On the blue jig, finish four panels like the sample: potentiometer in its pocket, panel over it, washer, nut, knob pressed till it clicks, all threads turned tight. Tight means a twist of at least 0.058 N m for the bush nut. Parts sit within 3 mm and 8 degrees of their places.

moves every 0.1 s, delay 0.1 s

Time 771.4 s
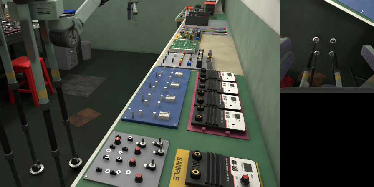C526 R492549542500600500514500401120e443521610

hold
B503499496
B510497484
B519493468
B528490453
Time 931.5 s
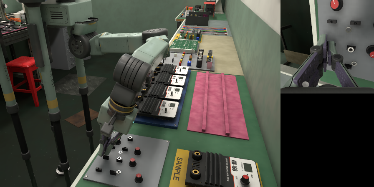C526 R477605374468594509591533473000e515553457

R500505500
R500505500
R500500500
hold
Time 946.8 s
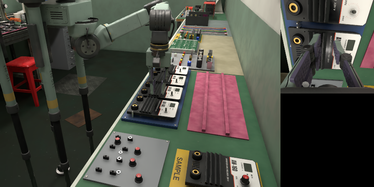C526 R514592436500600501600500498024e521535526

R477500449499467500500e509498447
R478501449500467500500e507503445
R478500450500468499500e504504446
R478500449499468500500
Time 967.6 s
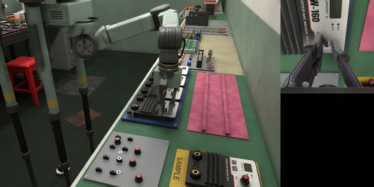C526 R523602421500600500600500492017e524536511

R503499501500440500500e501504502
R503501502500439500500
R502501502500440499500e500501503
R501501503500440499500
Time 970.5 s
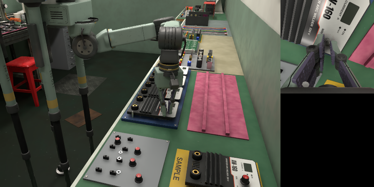C526 R523602421500600500598500480010e528552511

R498501502500560500500
R498501502500561500500
R499501502500560500500e500500502
R500501503500561500500e499495503
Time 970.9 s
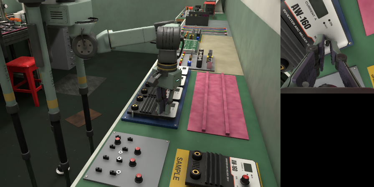C526 R522602422500600500557500418010e529554511

R500501503500560500500
R501501503500561500500
R501501502500561500500e500500502
R502501502500561500500e499494503
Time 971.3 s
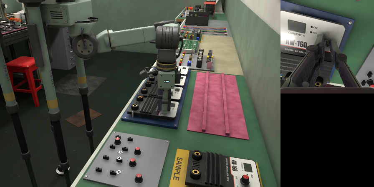C526 R521602423500600500473500404010e529555513

R503501502500560500500
R503501502500560500500
R504501501500561500500
R503501501500547500500
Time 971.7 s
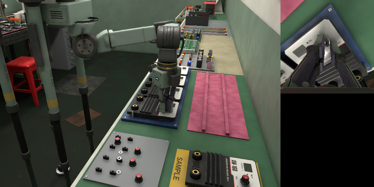C526 R522602424500600500409500458010e529556513

R502501500500524500500
hold
hold
R500501500500499499507
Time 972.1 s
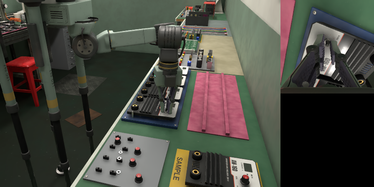C526 R523602424500600500401500489010e529557513

hold
R500501500500500500500
hold
R500501499500496500500
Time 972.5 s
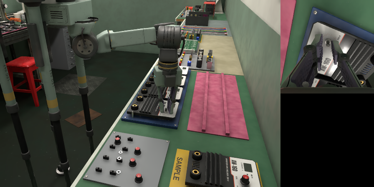C526 R523602424500600500401500489017e529557513

R499500499500477500500
R497500498500456500500
R497500498500444500500
R498500498500442500500
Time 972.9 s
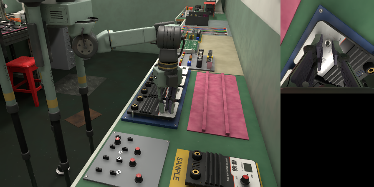C526 R522602424500600500414500449017e528554513

R499500498500442500500
R499500497500442500500
R499500497500443500500
R500500497500442500500
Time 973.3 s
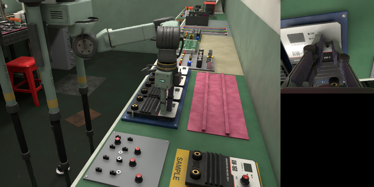C526 R522602423500600500479500402017e528549512

R501500497500441500500
R501500497499442500500
R501500498500442500500
R502500498500441500500
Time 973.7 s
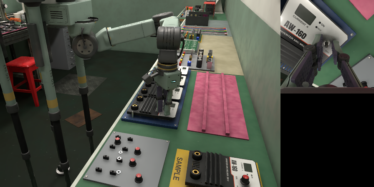C526 R522602422500600500559500420017e527544512

R503500498500443499500
R503500499500442499500
R503501500500442500500
R503502500500442500500
